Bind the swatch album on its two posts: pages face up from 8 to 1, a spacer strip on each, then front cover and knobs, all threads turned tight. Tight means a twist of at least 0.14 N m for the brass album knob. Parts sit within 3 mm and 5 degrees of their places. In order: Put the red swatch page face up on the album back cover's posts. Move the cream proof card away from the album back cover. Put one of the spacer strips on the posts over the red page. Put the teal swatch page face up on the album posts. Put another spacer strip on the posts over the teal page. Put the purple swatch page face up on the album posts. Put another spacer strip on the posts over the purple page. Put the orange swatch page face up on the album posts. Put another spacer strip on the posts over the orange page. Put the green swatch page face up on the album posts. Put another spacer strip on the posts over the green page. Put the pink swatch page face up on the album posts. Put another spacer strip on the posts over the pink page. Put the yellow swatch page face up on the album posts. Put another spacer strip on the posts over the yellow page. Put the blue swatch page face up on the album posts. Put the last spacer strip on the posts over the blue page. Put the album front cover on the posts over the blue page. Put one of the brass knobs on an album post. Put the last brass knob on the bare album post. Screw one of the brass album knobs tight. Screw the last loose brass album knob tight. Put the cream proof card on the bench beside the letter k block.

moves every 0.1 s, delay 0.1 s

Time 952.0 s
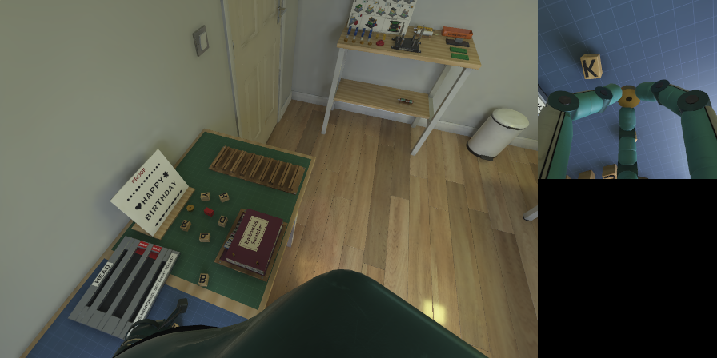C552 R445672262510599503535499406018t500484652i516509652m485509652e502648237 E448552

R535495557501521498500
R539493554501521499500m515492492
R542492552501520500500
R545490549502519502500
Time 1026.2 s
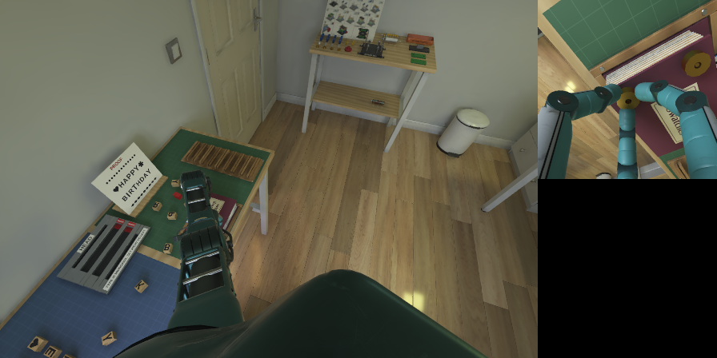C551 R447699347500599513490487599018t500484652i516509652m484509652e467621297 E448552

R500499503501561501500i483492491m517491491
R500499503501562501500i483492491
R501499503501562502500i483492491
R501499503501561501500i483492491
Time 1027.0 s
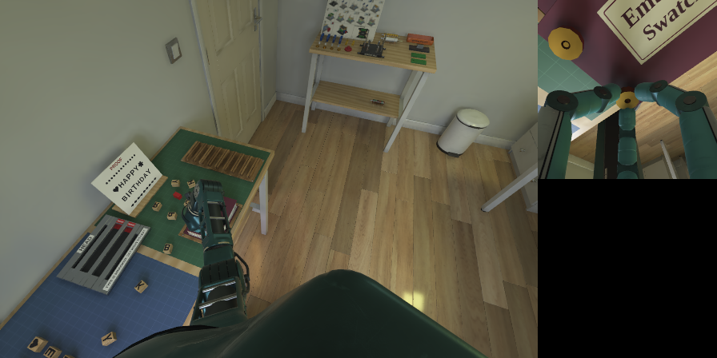C552 R447699347514599498599486492019t500483652i515509652m484509652e476633285 E448552

R502499501501560500500i484492492
R502499501502554500500i484493492
R502499501502544500500t500510496i488494494m513493494
R501499500502527500500t500503499i496498498m505497498
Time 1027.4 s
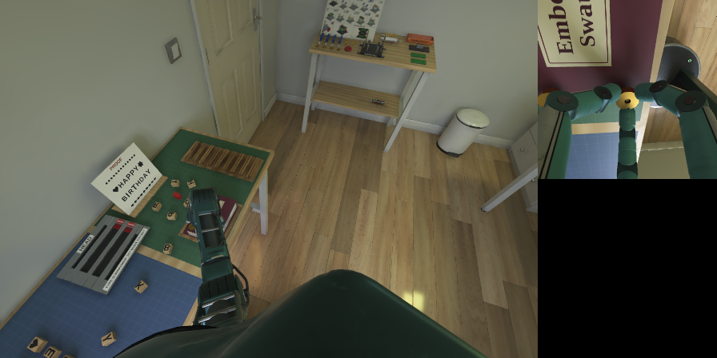C552 R447699347509599489563486424018t500484652i515509652m484509652e476637278 E448552

R501499500t500499500i501500500m500500499
Rt500498500i501501500m499500500
Ri501501500m499501500
Rt500498500i502501500m498501500
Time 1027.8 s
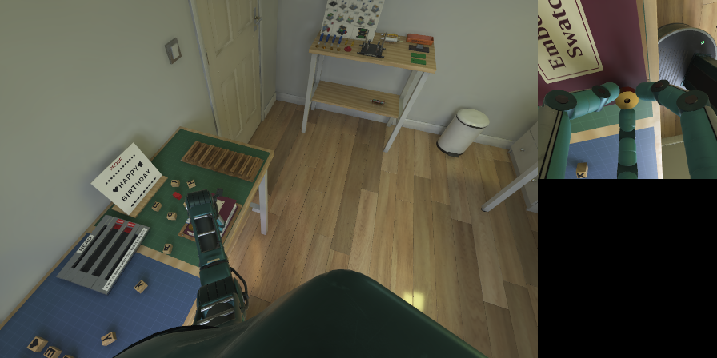C552 R447699347507599489550487414023t500481653i517510652m482510653e475638277 E448552

Rt500494500i505503500m495503500
Rt500493500
Rt500495500m497502500
Ri502501500
R499500500500499500500
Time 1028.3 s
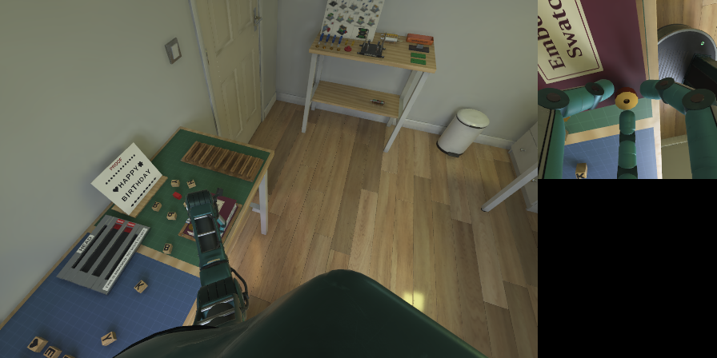C552 R447699347507599489550487415034t500474653i521512652m478513653e475638276 E448552

R499499500500493500500
R500499500500484500500
R500499499500467500500
R500500499499451500500
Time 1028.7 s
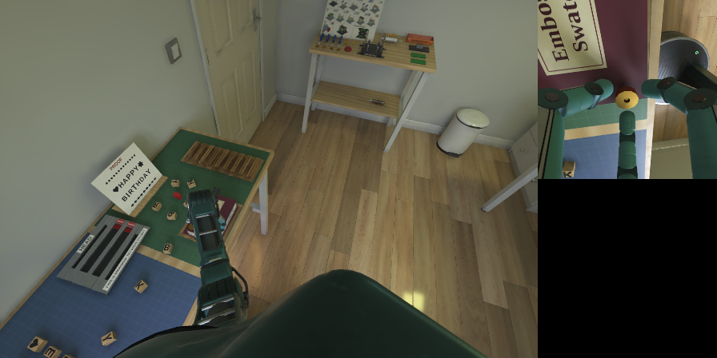C551 R447699347509599490563487424035t500474653i522513652m478513653e475638277 E448552

R499500500499442500500
R499500500500440501500
R499500500500440501500
R500500500500441501500
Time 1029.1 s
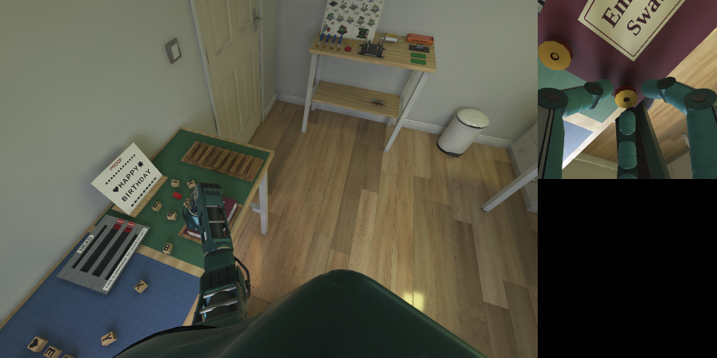C552 R447699347513599499599487495035t500474653i522513652m478513653e476635282 E448552

R501499500500441500500
R501500499500441500500
R500500500500441500500
R500500500500441500500
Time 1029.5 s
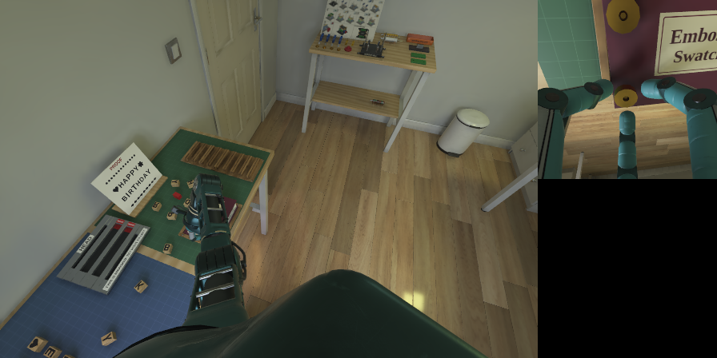C552 R447699347509599510569486571035t500474653i522513652m478513653e474629291 E448552

R500499500500442500500
R500499500499441500500
R500499500500441500500
R500500500500441500500
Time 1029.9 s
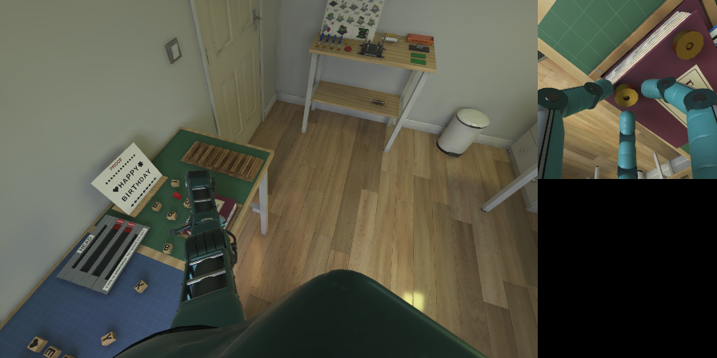C552 R448699347499599513492487599035t500474653i522513652m478513653e469622297 E448552

R500501499500441499500
R500500500500445499500
R500500499500465499500
R500500500500486500500
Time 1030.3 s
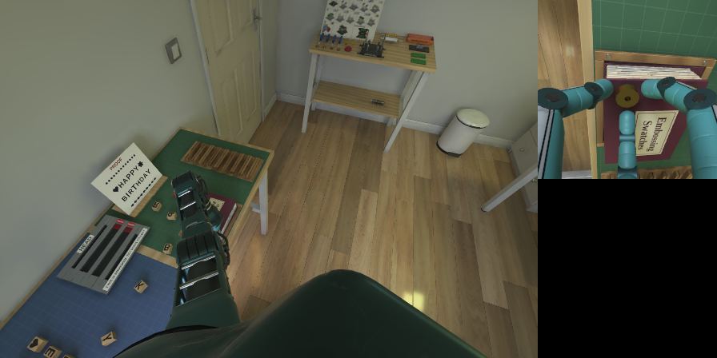C552 R448699347490599508424487563035t500474653i522513652m478513653e465622295 E448552

hold
hold
R500500501500477500500
R500500501500453500500
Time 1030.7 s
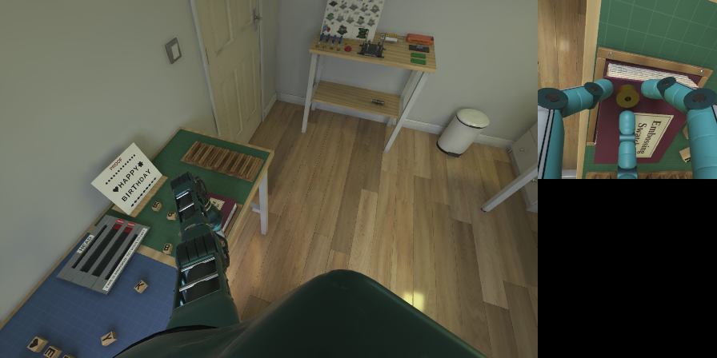C552 R447699347489599508419487557035t500474653i522513652m478513653e465623294 E448552

R500500500500442500500
R500499500500441500500
R500500500500441500500
R500500500501441500500t500501500m501499500
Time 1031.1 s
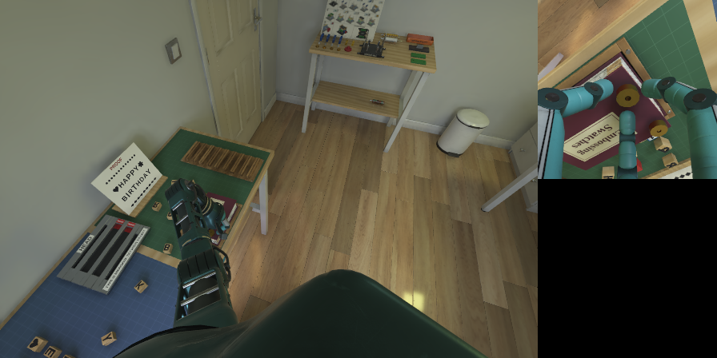C551 R447699347487599497403486479035t500474653i522513652m478513653e466629288 E448552

R500500500501441500500t500505499i495497499m506497498
R499500500500441500500t500502500i499499500m502499500
R500501500500441500500t500504498i495497498m505497498
R500501500501442500500t500502500i499499500m501499500
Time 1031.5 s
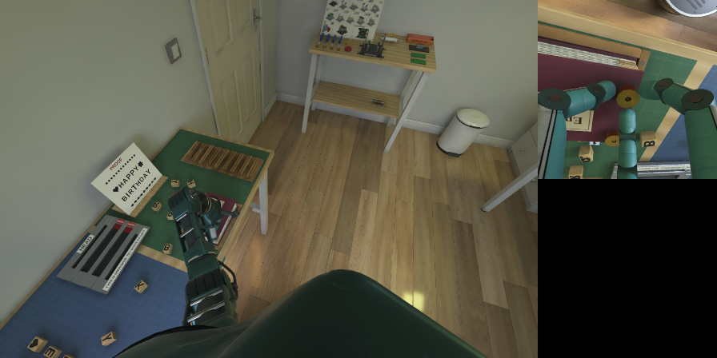C552 R447699347494599488453486413029t500477652i520511652m481511652e470635280 E448552

R500501500501449500500t500504500i497498500m503498500
R500500500501458500500i498499501m502499501
R500500500500474500500t500504501i497498501m503498501
R500500500500490500500t500504500i497498500m499500500
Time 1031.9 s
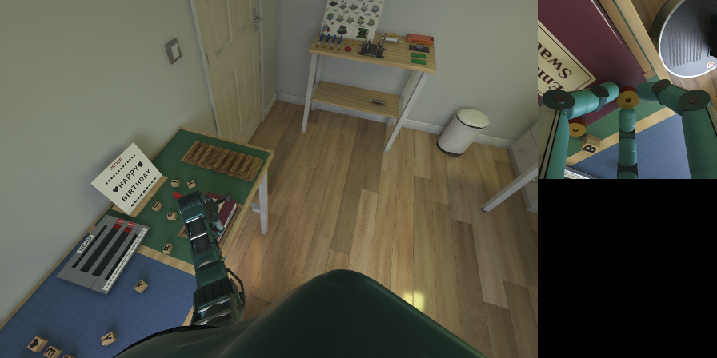C552 R447699347502599487518487403023t500481652i517510652m483510652e474638276 E448552

Rt500502500i501500500
R501501500500504500500t500504498i494496497m507496497
R501501499500524500500t500507496i489494494m513493494
R502500499499546500500
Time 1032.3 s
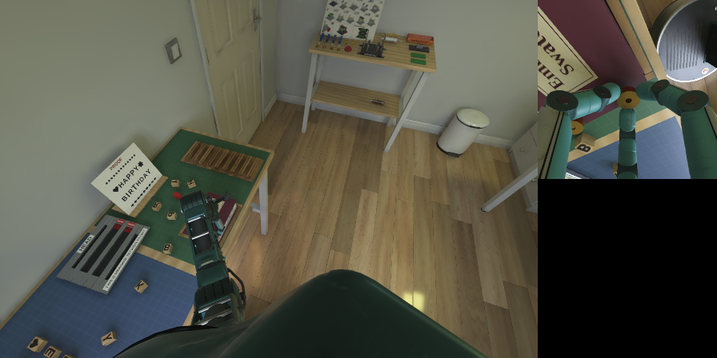C552 R447699347502599487517487402020t500483652i516509652m483510652e474638276 E448552

R502500499500558500500t500508496i489494494m512493494
R501500499500561499500t500510496i488493494m513493494
R501500499500561499500t500511495i486492493m515492492
R501500499500561500500t500512494i485491491m516491491
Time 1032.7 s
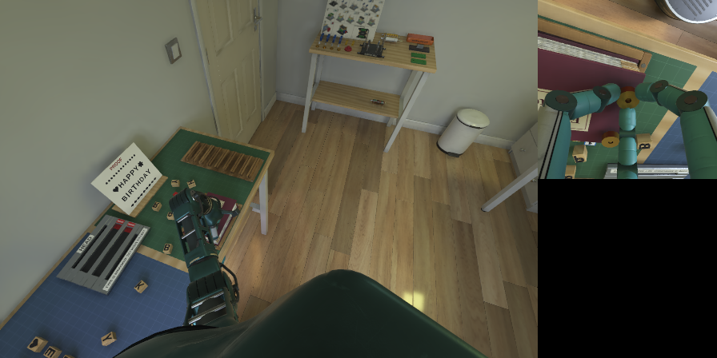C552 R448699347492599489440487421019t500483652i516509652m484509652e470636279 E448552

R500500499500561500500
R500500499500561500500
R499499499500560500500t500511495
R499499499500560500500
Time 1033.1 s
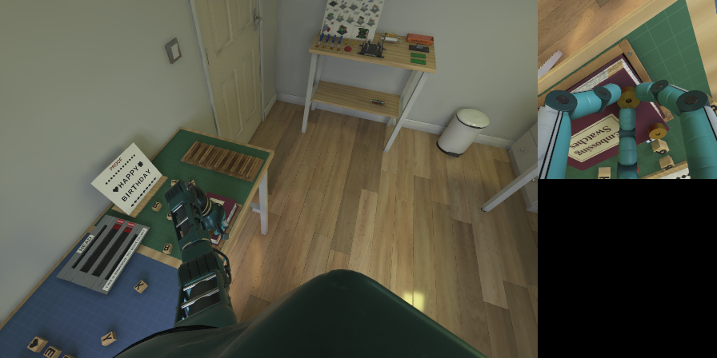C552 R448699347487599500401487496018t500484651i516509652m485509652e466629286 E448552

R499499500499560500500
R498499500499560500500
R498499501500560500500
R498499501501560501500
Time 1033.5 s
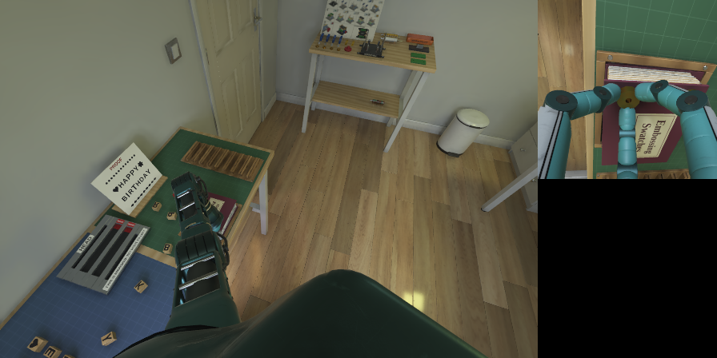C552 R447699347492599509433488573018t500483652i516509652m485509652e465622295 E448552

R499499501501561501500
R499499502500561501500
R499500502500561501500
R499500503501560501500
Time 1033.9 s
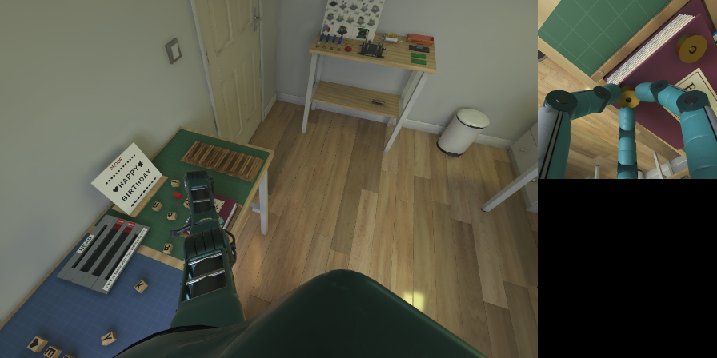C551 R447699346502599512512487598018t500483652i516509652m485509652e469621297 E448552

R499499503501561501500
R500499503501561501500
R500500503501561500500
R501500503501561500500
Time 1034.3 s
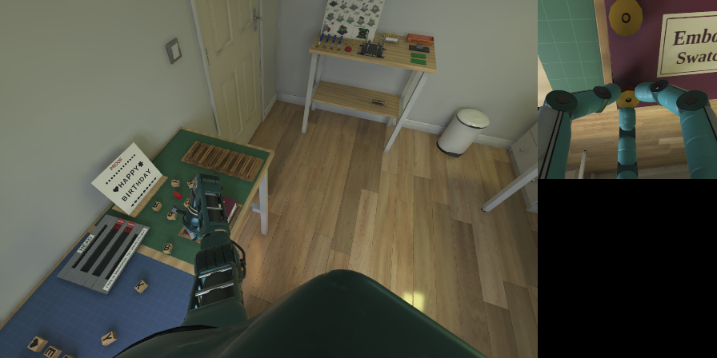C552 R447699346511599506583487554018t500483652i516509652m485509652e473628291 E448552

R501499503502561500500
R502499503502561500500
R502499502502561500500
R502499502502560500500
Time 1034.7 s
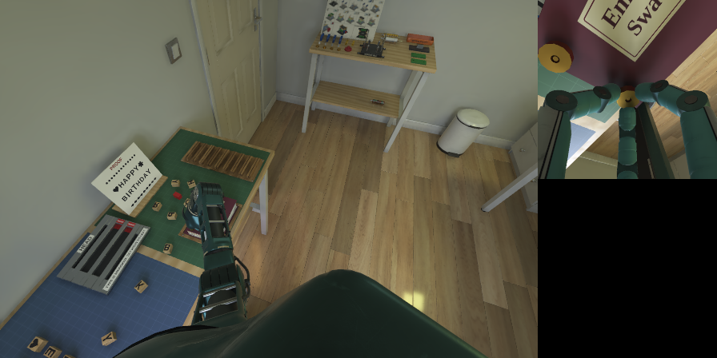C552 R447699347513599494595486472018t500483652i516509652m485509652e476635283 E448552

R502499502502554500500
R502499501502544499500t500509495i488493494m511494494
R502499501502527499500t500503498i496498498m504498498
Rt500499500i501500500m499500500
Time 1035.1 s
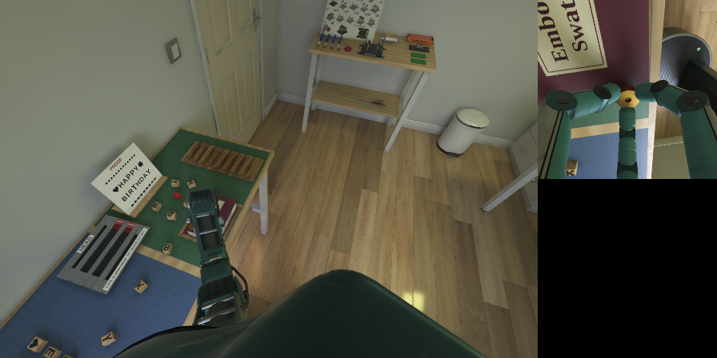C552 R447699347507599488554486417019t500483652i516509652m485509652e475638277 E448552

Rt500499500i501501500
Rt500498500i501501500m499501500
Rt500498500i502501500m499501500
Rt500494500i505503500m496503500
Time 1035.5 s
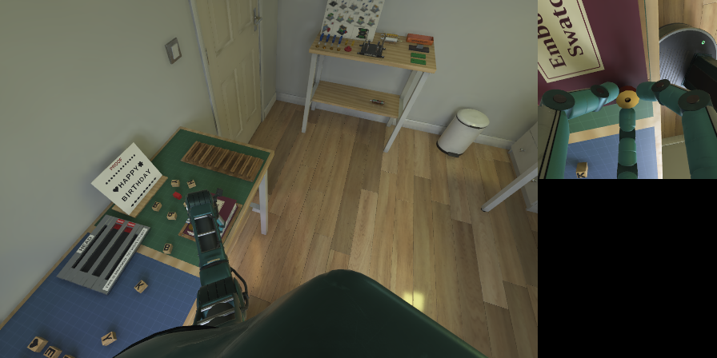C551 R447699347507599489550487415023t500480652i517510652m483510652e475638277 E448552

Ri504502500m495503500
Ri503502500
R500500500500499500500
R500500500500493500500
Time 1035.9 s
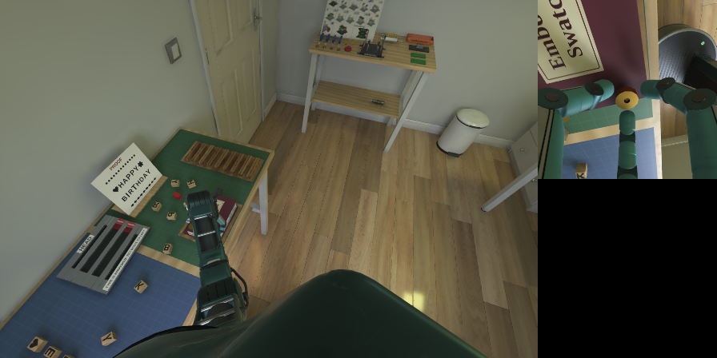C552 R447699347507599489550487415033t500475652i521512652m478513652e475638276 E448552

R500499500500484500500
R499499499500467500500
R499499499500451500500
R499500499500442500500
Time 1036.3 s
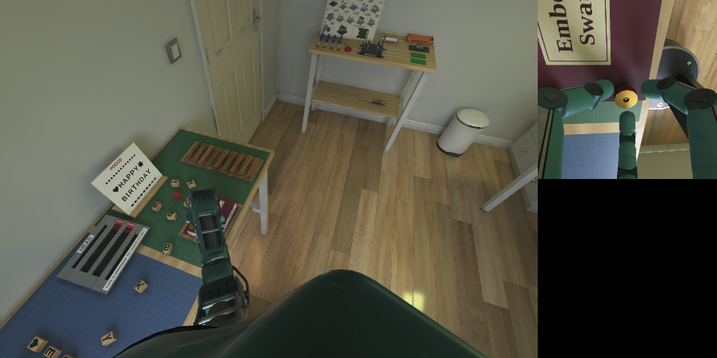C551 R447699347511599492576487437034t500475652i522512652m477513652e476638278 E448552

R500500500500440500500
R500500500500441500500
R500499501499441501500
R500499500499441500500
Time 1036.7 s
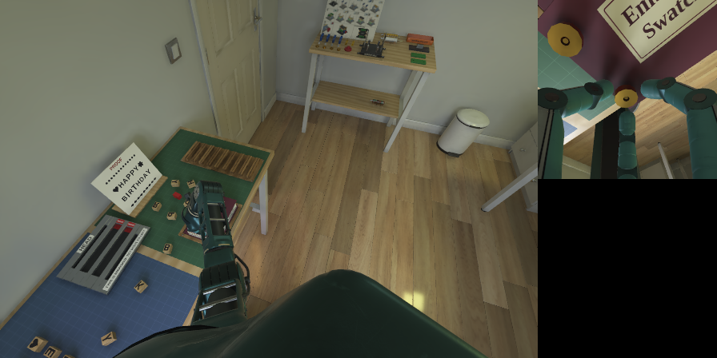C552 R447699347513599503598486516034t500475652i522512652m477513652e476634284 E448552

R500500500500441500500
R500500500500441500500
R500499500500441500500
R500499500500441500500
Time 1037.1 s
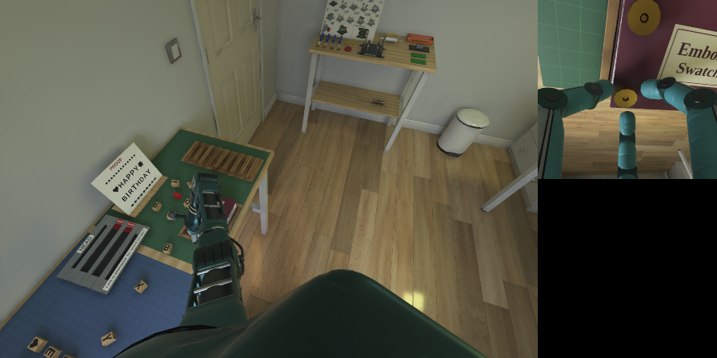C552 R447699347507599512552486584034t500475652i522512652m477513652e472627293 E448552

R500500499499441500500
R500500500499441500500
R500500500500441500500
R500500500500442500500
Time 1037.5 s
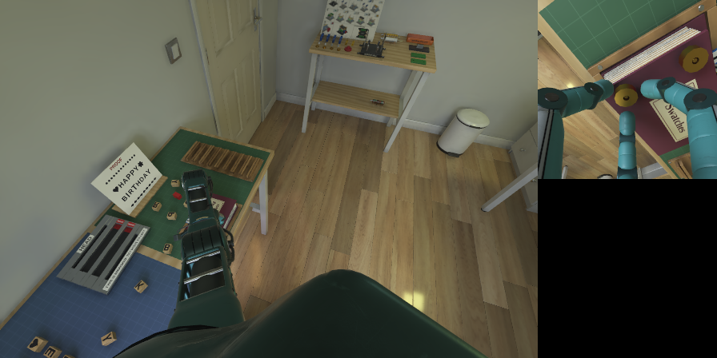C552 R447699347496599513471487595034t500475652i522513652m477513652e467620297 E448552

R500499500500445499500
R501499499500464499500
R500500499
R500500500500498500500
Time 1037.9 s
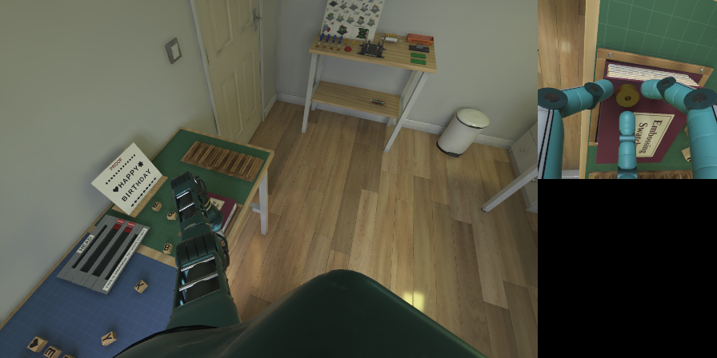C551 R448699347490599508421487559034t500475652i522513652m477513652e465622295 E448552

hold
hold
R499500501500477500500
R499500501500453500500
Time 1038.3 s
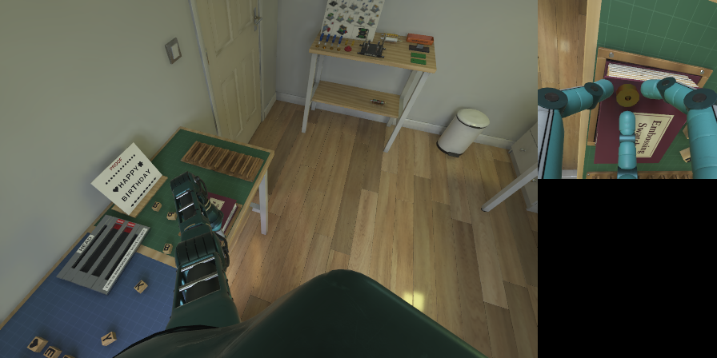C552 R447699347489599507419487557034t500475652i522513652m477513652e465622294 E448552

R500500500500442500500
R500500500500441500500
R500500500500441500500
R500500501500441500500t500501500i499499500m502499500
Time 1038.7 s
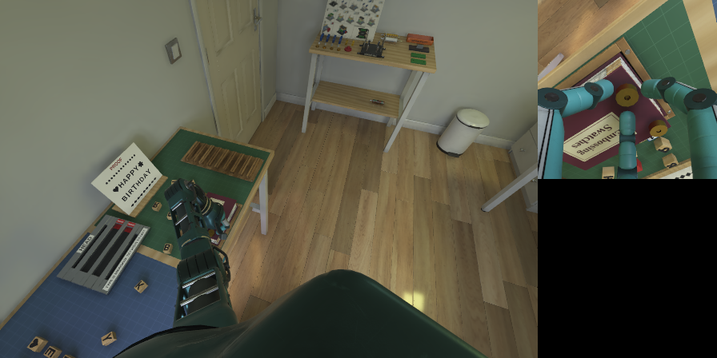C551 R447699347487599497403487479034t500475652i522513652m477513652e466628288 E448552

R500500500501441500500t500503499i497498499m504498498
R500500500501441500500t500501500i499500500m502499500
R500501500500441500500t500503499i496498499m504498499
R500501500500442500500t500506498i492495497m508495497
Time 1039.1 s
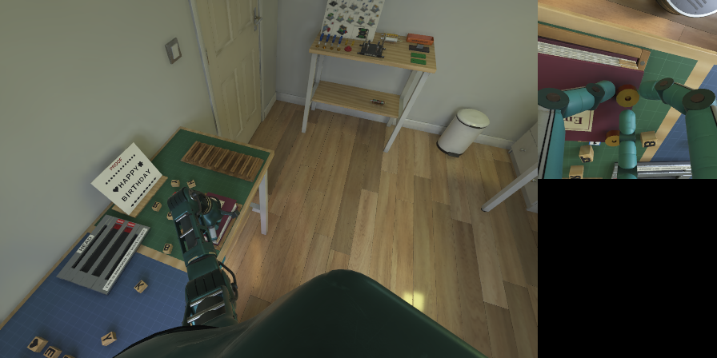C552 R447699347494599488452487413030t500476652i520512652m480512652e470635279 E448552

R500501500501448500500t500503501i498499501m502499501
R500501500501457500500t500502501i499499501m502499501
R500500501500474500500t500501502i504502502m496502502
Rt500504501
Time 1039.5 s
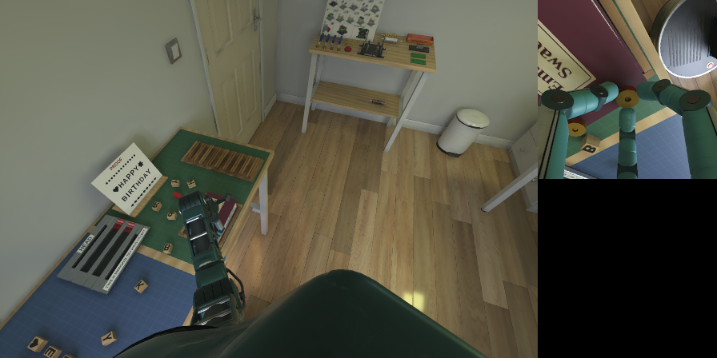C551 R447699347503599488518487403024t500480652i518510652m483510652e473638276 E448552

Rt500504500
R501500500500504500500t500505500
R501500499500524500500t500503498i496498498m504498498
R501500498500546500500t500507496i489494495m511494495
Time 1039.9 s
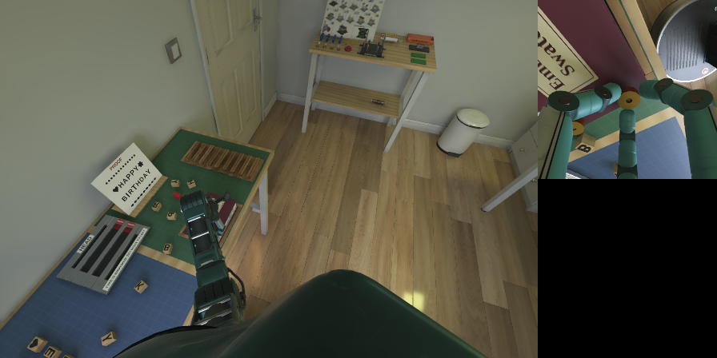C552 R447699347502599487516487402025t500484653i520511653m480511653e474638276 E448552

R501501498500558500500t500512493i484491492m516491492
R501500499500561500500t500514493i486492493m514492493
R501500499500561500500
R501500498500561500500t500513494
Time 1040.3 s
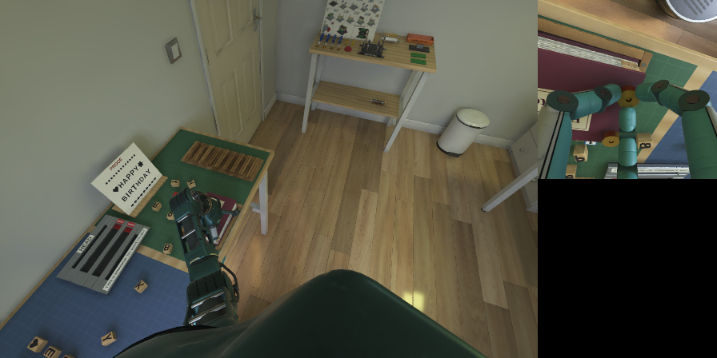C552 R447699347491599490440487421018t500484652i516509651m485509651e470636279 E448552

R500500498499561500500
R499500498499560499500i487492493
R499500499499560499500
R498500499500560500500
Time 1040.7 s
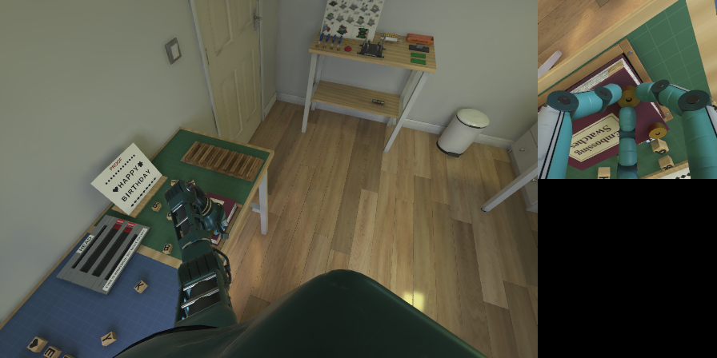C552 R447699347487599500401487495018t500484652i516509651m485509651e466629286 E448552

R498500499500560500500
R498500500500561500500i487491493m511493494
R498500501500561501500i488491493m511492494
R498500501500561501500i488491493m511492494
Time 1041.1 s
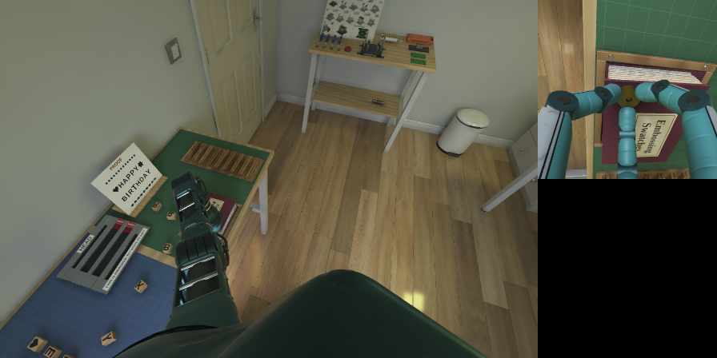C551 R447699347492599510433487573018t500484652i516509651m485509651e465622295 E448552

R498500501500560501500i488491493m511492494
R498500502500561501500i488491493m511492494
R498500503501561501500i488490493m510492494
R498500503501561501500i488490493m510492494
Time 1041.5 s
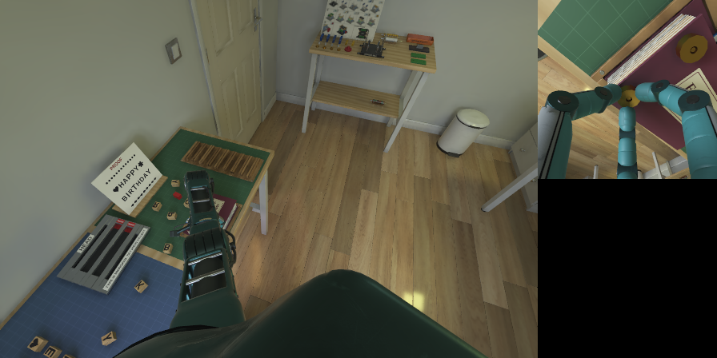C551 R447699346503599513512487598018t500484652i516509651m485509651e468621297 E448552

R499500503501561501500i488490493m510492494
R499500504501561501500i488490493m510492494
R500500504501561501500i488490494m510492495
R500500504501561501500i488490494m510492495
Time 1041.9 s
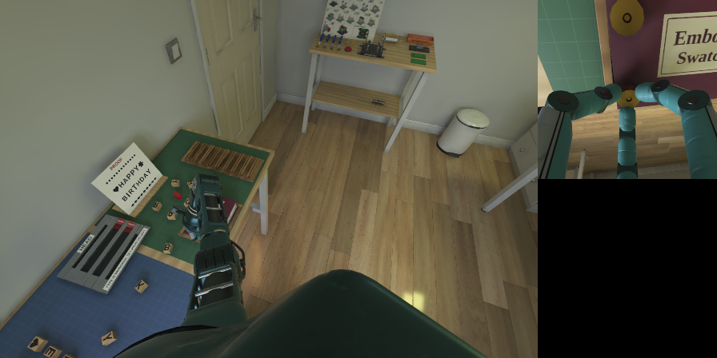C551 R447699347512599506583486555018t500484652i516509651m485508650e473628291 E448552

R501500504502562501500i489489494m509492495
R502500503502562500500i488489493m509492495
R502500503502561500500i489489493m509492495
R502500502501559500500i489489493m509492495
